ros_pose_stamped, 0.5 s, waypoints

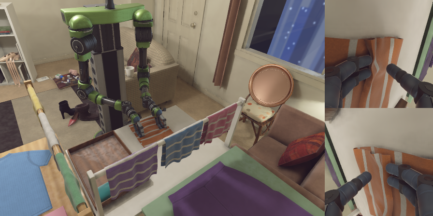R 529 -80 31, 76 0 -65, -64 9 -76, 23, tips 0 -20 146, 12 19 147, -12 20 147. L 553 88 31, 76 0 -65, 65 0 76, 23, tips 0 20 146, 12 -19 147, -12 -19 147. Base. Camera 1388 -613 1004, -63 51 -59, 60 80 5
right_pose: {position: {x: 0.5294, y: -0.0802, z: 0.0313}, orientation: {x: -0.612, y: 0.670, z: -0.285, w: 0.309}}
right_gripper: {position: 0.0227}
right_thumb: {thumb_x: 0.0000, thumb_y: -0.0202, thumb_z: 0.1457}
right_index: {index_x: 0.0115, index_y: 0.0191, index_z: 0.1467}
right_middle: {middle_x: -0.0115, middle_y: 0.0201, middle_z: 0.1471}
left_pose: {position: {x: 0.5525, y: 0.0876, z: 0.0312}, orientation: {x: 0.641, y: 0.641, z: 0.298, w: 0.297}}
left_gripper: {position: 0.0226}
left_thumb: {thumb_x: 0.0000, thumb_y: 0.0205, thumb_z: 0.1456}
left_index: {index_x: 0.0115, index_y: -0.0192, index_z: 0.1466}
left_middle: {middle_x: -0.0115, middle_y: -0.0193, middle_z: 0.1466}
base: {forward: 0.0000, left: 0.0000, turn_left: 0.000}

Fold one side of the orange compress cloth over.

right_pose: {position: {x: 0.5023, y: -0.0801, z: 0.0509}, orientation: {x: -0.632, y: 0.694, z: -0.233, w: 0.255}}
right_gripper: {position: 0.0288}
right_thumb: {thumb_x: 0.0000, thumb_y: -0.0224, thumb_z: 0.1458}
right_index: {index_x: 0.0115, index_y: 0.0243, index_z: 0.1470}
right_middle: {middle_x: -0.0115, middle_y: 0.0219, middle_z: 0.1472}
left_pose: {position: {x: 0.5251, y: 0.0887, z: 0.0510}, orientation: {x: 0.663, y: 0.663, z: 0.248, w: 0.244}}
left_gripper: {position: 0.0276}
left_thumb: {thumb_x: 0.0000, thumb_y: 0.0226, thumb_z: 0.1456}
left_index: {index_x: 0.0115, index_y: -0.0219, index_z: 0.1467}
left_middle: {middle_x: -0.0115, middle_y: -0.0214, middle_z: 0.1470}
